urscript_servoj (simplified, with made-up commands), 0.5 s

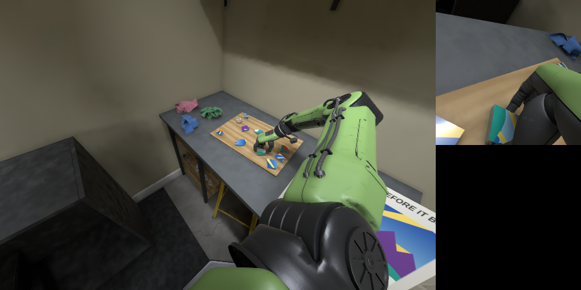R joints -55 100 64 48 70, 370 -581 30, -1 0 -100, 80 60 0, 28, tips 15 17 124, 15 76 125, 6 43 73, -10 40 65. Torso joints 674. Base. Head -40 45. Camera 112 -57 614, 54 -45 -71, -64 -77 0
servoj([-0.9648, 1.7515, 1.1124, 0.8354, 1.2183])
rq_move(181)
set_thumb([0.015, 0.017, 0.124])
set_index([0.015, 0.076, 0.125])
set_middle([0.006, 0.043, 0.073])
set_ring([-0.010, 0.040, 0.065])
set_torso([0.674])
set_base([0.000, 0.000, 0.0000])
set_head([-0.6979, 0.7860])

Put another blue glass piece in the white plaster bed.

servoj([-0.9656, 1.7662, 1.0794, 0.8967, 1.2421])
rq_move(224)
set_thumb([0.016, 0.029, 0.122])
set_index([0.016, 0.064, 0.123])
set_middle([0.006, 0.043, 0.068])
set_ring([-0.010, 0.040, 0.059])
set_head([-0.6952, 0.7859])
